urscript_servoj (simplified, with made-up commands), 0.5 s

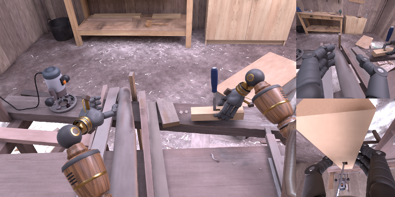R joints 36 45 72 66 -97 -145, 637 -490 862, 33 41 -85, -75 66 2, 44, tips 0 -34 145, 23 27 146, 0 28 147, -23 28 147. L joints 57 -7 65 50 -69 45, 818 -16 1062, 54 -80 -27, -83 -56 3, 55, tips 0 37 145, 23 -36 147, 0 -36 147, -23 -36 147. Torso joints 630. Camera 100 237 1711, 64 -40 -65, -58 -81 -8
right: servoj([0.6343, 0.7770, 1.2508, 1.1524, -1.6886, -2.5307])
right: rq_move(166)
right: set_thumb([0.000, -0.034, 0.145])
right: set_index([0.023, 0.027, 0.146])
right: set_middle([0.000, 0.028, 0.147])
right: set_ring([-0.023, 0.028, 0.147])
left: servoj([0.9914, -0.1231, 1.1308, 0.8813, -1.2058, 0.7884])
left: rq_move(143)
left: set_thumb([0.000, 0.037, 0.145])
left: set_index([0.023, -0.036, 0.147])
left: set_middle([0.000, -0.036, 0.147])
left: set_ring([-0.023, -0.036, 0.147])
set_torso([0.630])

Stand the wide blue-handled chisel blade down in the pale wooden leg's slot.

right: servoj([0.5765, 0.8147, 1.2018, 1.2231, -1.6172, -2.6161])
right: rq_move(196)
right: set_thumb([0.000, -0.010, 0.138])
right: set_index([0.023, 0.014, 0.143])
right: set_middle([0.000, 0.014, 0.144])
right: set_ring([-0.023, 0.014, 0.144])
left: servoj([0.9913, -0.1251, 1.1331, 0.8816, -1.2072, 0.7884])
left: rq_move(142)
left: set_thumb([0.000, 0.038, 0.145])
left: set_ring([-0.023, -0.036, 0.146])
